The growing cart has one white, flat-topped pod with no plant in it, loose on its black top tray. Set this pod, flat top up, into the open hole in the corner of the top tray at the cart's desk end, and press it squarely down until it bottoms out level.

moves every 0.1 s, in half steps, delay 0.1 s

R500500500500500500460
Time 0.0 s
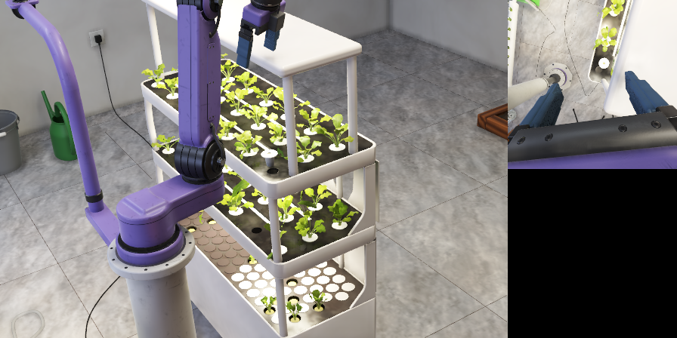C529 R489650643479595521559495580094e467595573

R493500500502502499460
R483498500503508500460
R466498501507516502500
R451500502511522502487
R448506504514528502500
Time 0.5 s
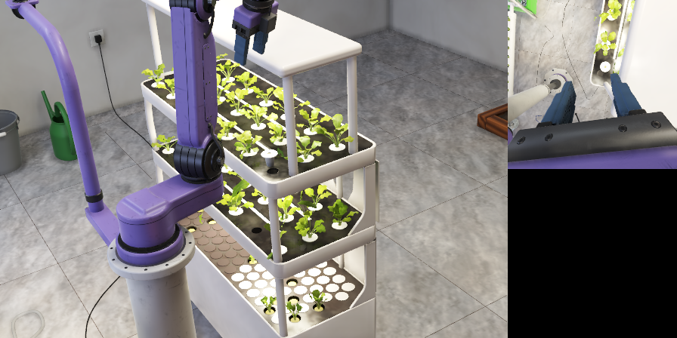C529 R483650644480594527566493575054e464594570

R452514506515532504500
R462522506515532506500
R472528509515530506500
R480536510515532506500
R489542508513532508500
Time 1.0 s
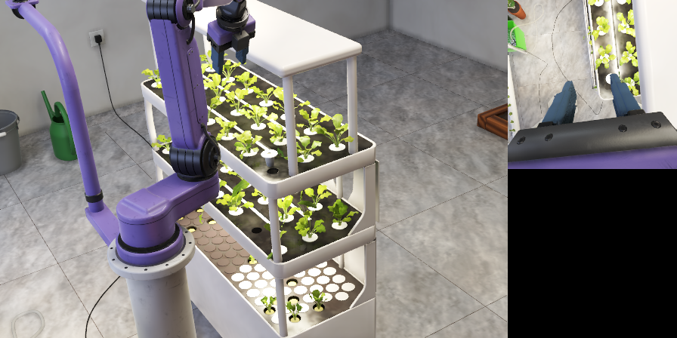C529 R472656646487588545585487551052e456594559

R496546508512532509500
R502550509510532507500
R507552510510532507500
R512552509508534507500
R515554506508534507500
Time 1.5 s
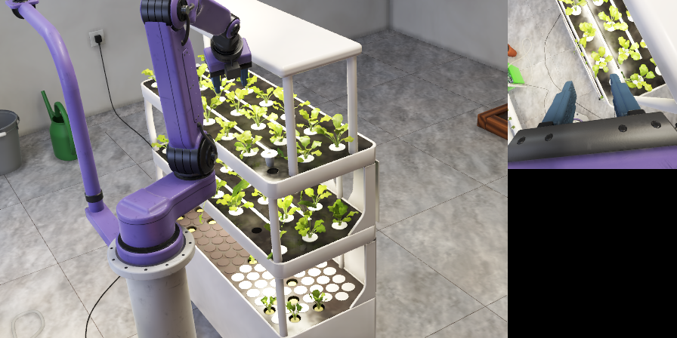C529 R472669648496582557597490520052e453594558

R515554506508534507500
R516552505506534505500
R516552505506534505500
R518552504505534504500
R521550502502536503500
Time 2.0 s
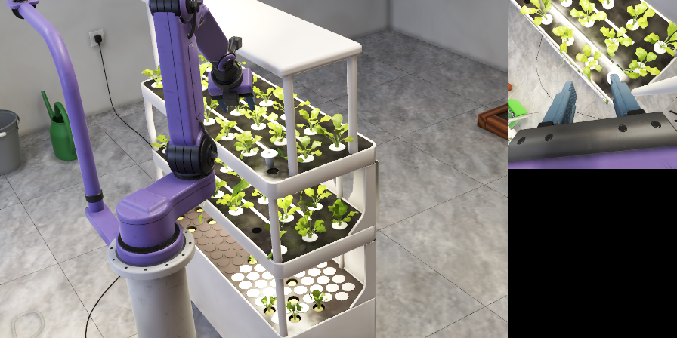C529 R477684650511579561599496487052e456593566

R520548500502536503500
R520546500504534502500
R519544498504534502500
R517544500504536502500
R516542498503534500500
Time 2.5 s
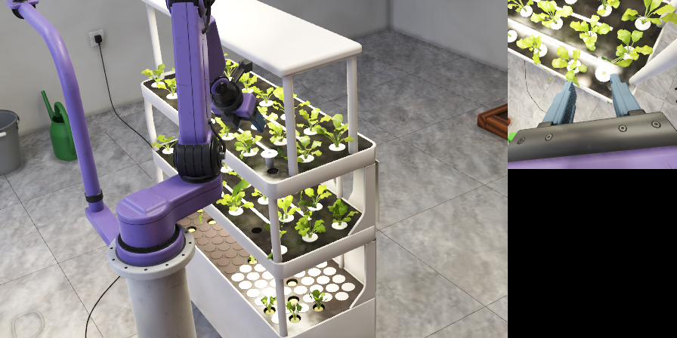C529 R482697650529577556589499455052e461596580

R515538496502532499500e497520550
R510530497500528500500e498518537
R508520497500518500500
R504510499500510500500
hold
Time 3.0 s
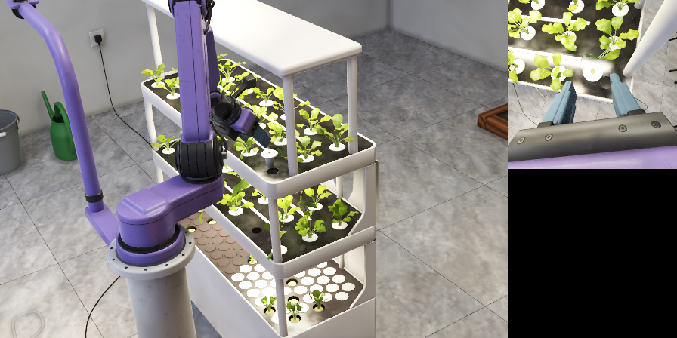C529 R485705649542577549576500435052e460601592

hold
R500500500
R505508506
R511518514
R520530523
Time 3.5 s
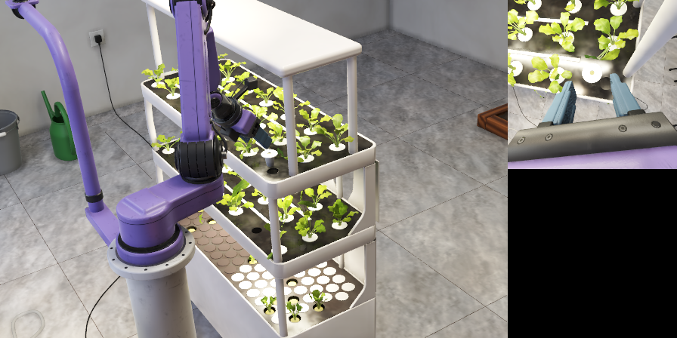C529 R486707650543577548575500434052e461602593

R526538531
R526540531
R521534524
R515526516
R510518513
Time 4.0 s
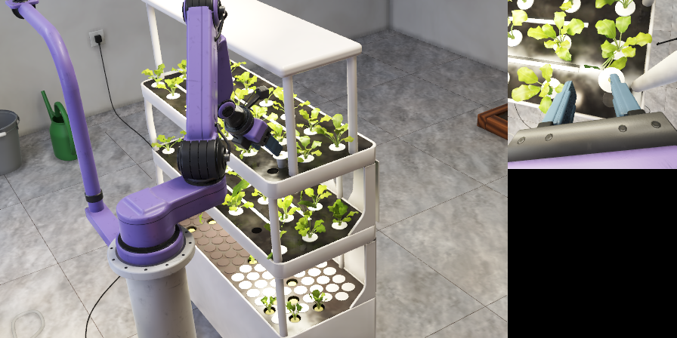C529 R492717657543577548575500434052e465610604

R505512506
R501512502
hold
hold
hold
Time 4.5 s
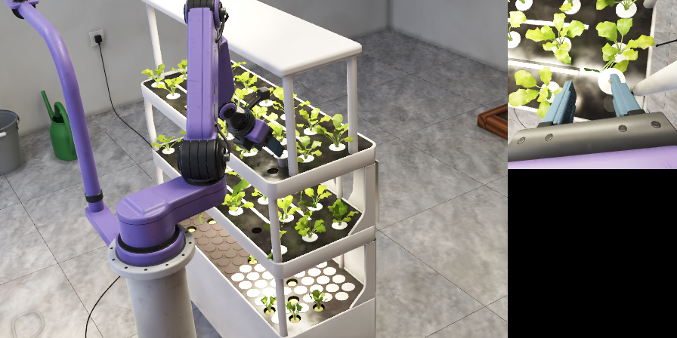C529 R493717658544576548575499434052e466611606

R501498502
R503486500502502503500
R504482499503512500500
R507486492502524499495
R508490491502530496500
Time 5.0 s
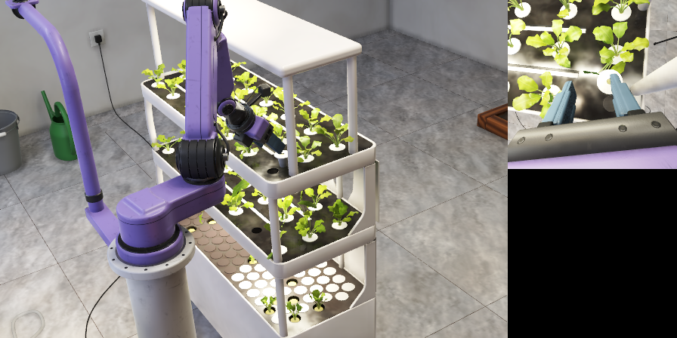C529 R493715658546576545570500429052e465610605

R508494491504534495500
R508498491504536495500
R508500491504538495500
R507498490502538496500
R507498490502534496500
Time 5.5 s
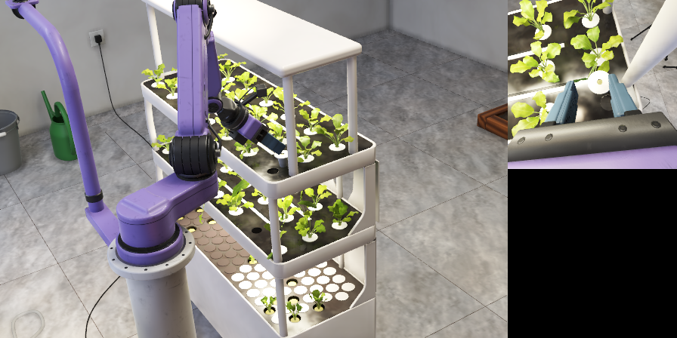C529 R496714656562573529543500410047e459611610

R505500494502526496500
R504500495500518497500
R502500496500510497500
hold
R500500500500500500500
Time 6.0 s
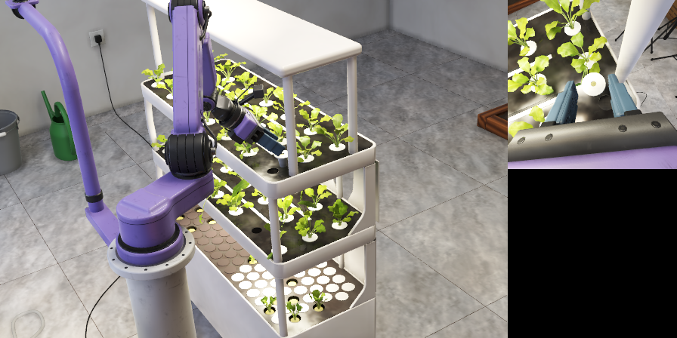C529 R497713654569571518525500403047e457612614

hold
hold
R506504501
R510508503
R516516505
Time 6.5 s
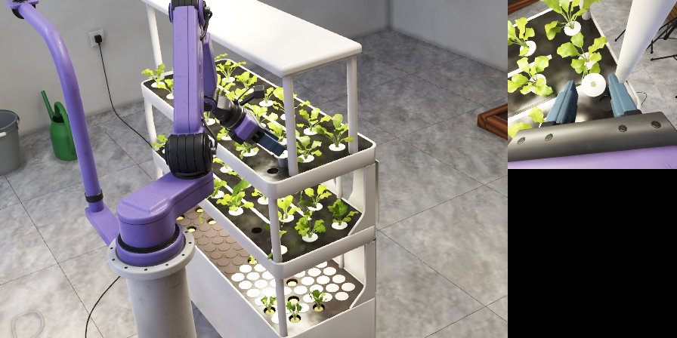C529 R498714654568571518525500403047e457613614

R519520506
R515518504
R507512502
R503506500
R500502500
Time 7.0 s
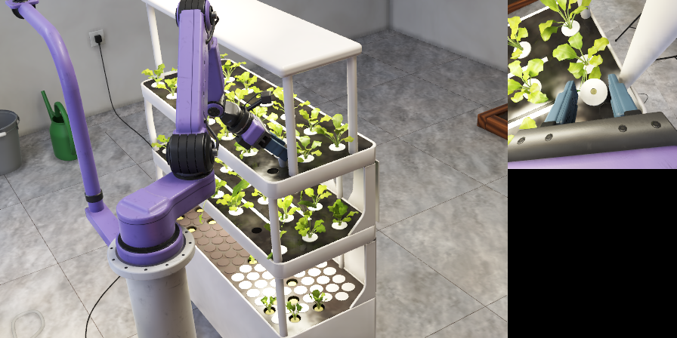C529 R501718655568571518525500403047e460616617

hold
hold
R500500500500500500490
hold
hold
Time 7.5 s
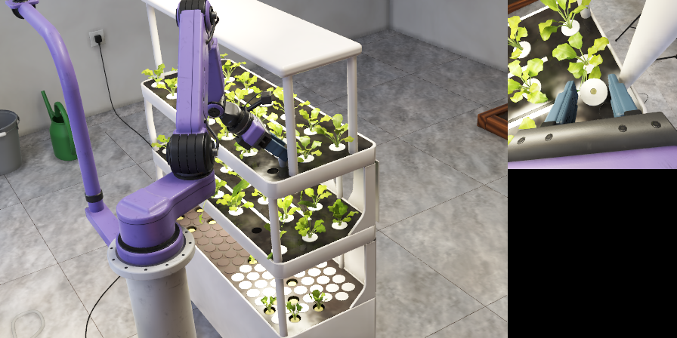C529 R501718655568571518525500403041e460616617

hold
hold
R500496500500500500496
R499490498
R492488493
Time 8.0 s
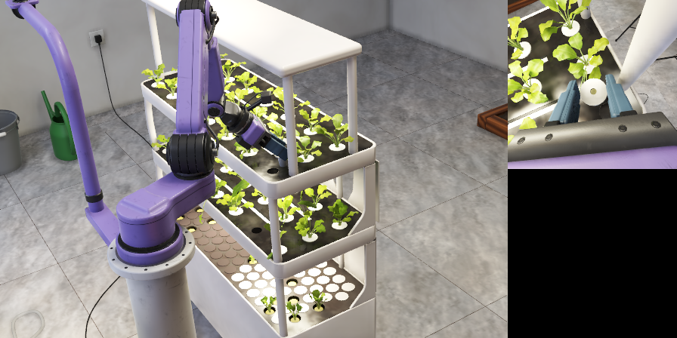C529 R501717655568571518525500403041e460616617

R484490485
R476496478
R473502478
R480504483
R486502488
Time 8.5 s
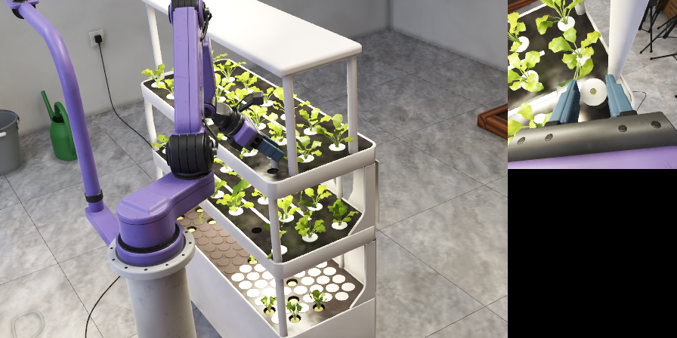C529 R496716650568571518525500403041e457613615

hold
hold
hold
R500508500
R499518498
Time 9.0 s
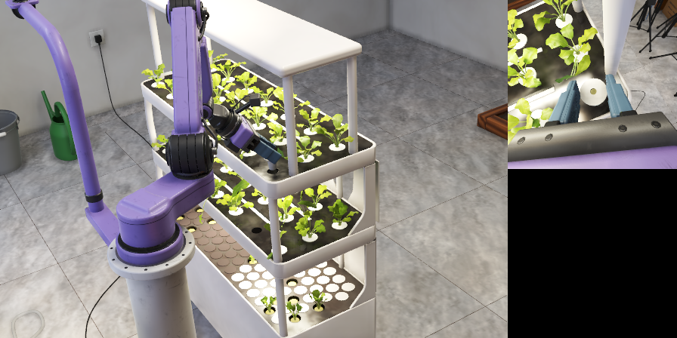C529 R495717649568571518525500403041e455613615

R500526497
R502528499
R500526500
R498522501500500500510
R500512500500500500505
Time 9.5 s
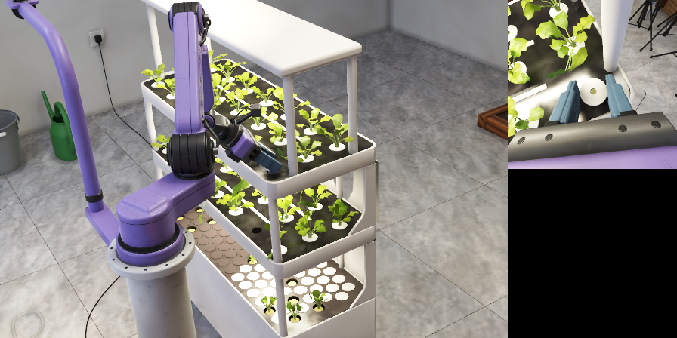C529 R495723649569571518525500403041e456618619

R500504500
hold
hold
hold
hold
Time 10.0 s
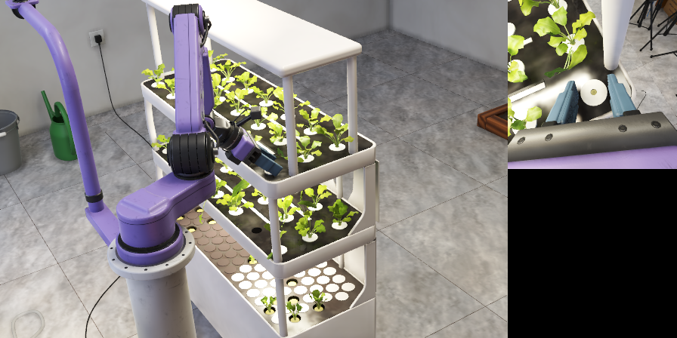C529 R495725649569571518525500403046e456619620

hold
R503490500
R503484500500500500470
R501488502
hold
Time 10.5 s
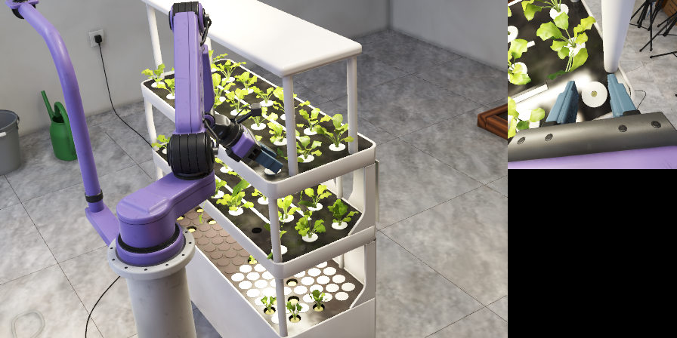C529 R495722649568571518525500403046e456618619

hold
hold
hold
hold
hold
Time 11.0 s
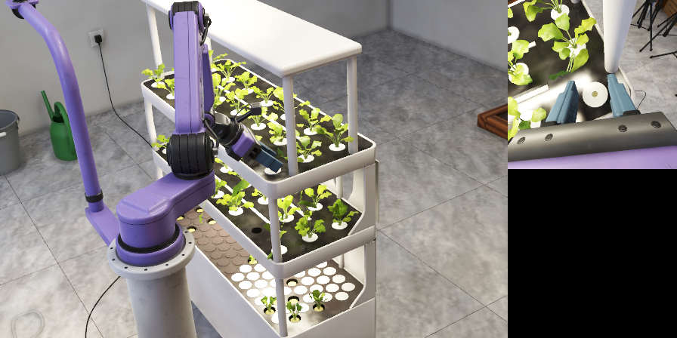C529 R495722649569571518525500403036e456618619

hold
hold
hold
R500506500
R500512500
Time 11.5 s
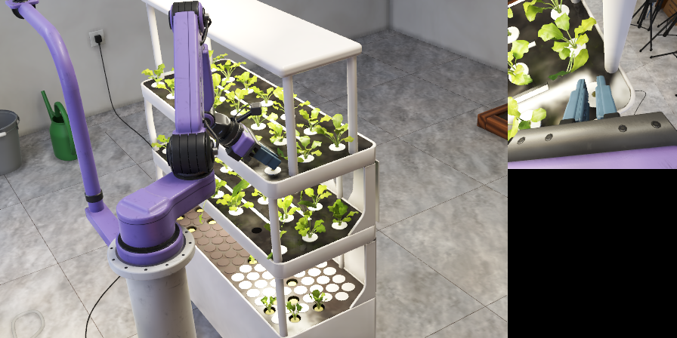C529 R495722649569571518525500403016e456618619

R500514500
R500512500
hold
R499508498
hold
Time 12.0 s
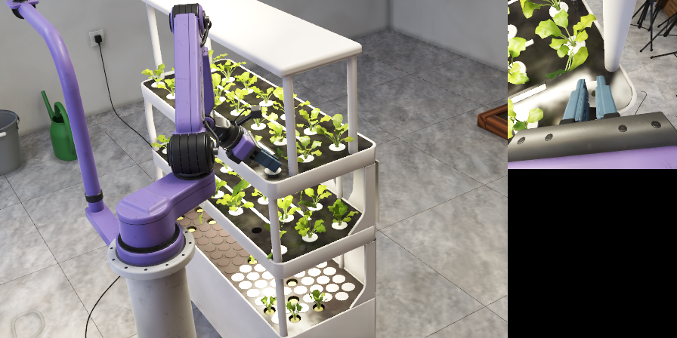C529 R495724649569570518525500403016e456619620

hold
R500498500
R499484498500500503500
R490464497
R475448494500500500540
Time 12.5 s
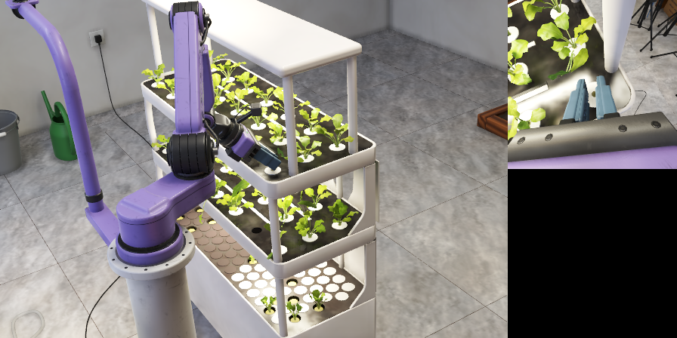C529 R495722649568571518525500403016e456618619

R456440488500500500540
R438436484500500500540
R435438484500500500540
R442446486500500500538
R459462488
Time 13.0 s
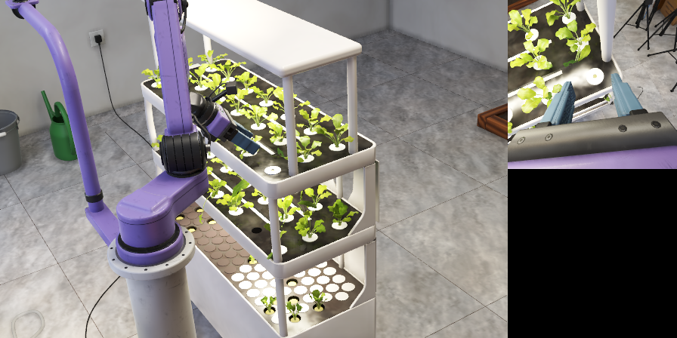C529 R481705646568571518526501403056e447605606

R474476492
R488488497
hold
hold
hold
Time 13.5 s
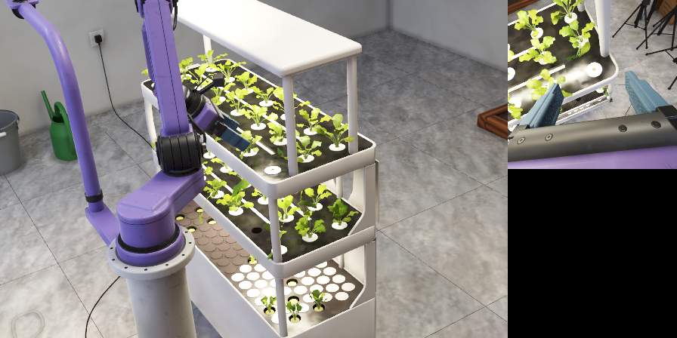C529 R475700644568571518526500403094e443601601

hold
hold
hold
hold
hold
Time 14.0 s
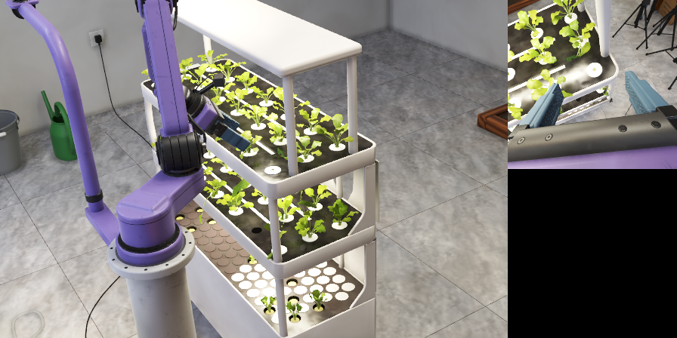C529 R476700644568571518526500403094e443601601

hold
hold
hold
hold
hold
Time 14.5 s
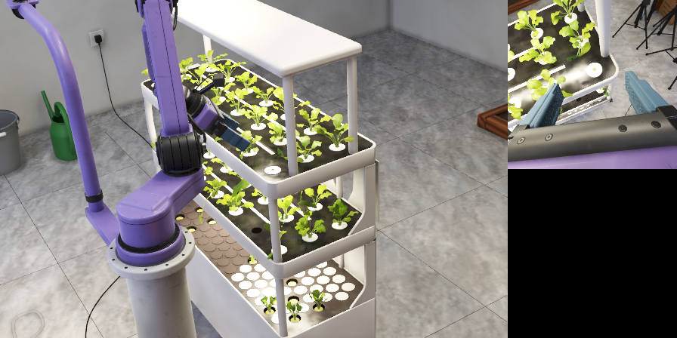C529 R476700644568571518526500403094e443601601

hold
hold
hold
hold
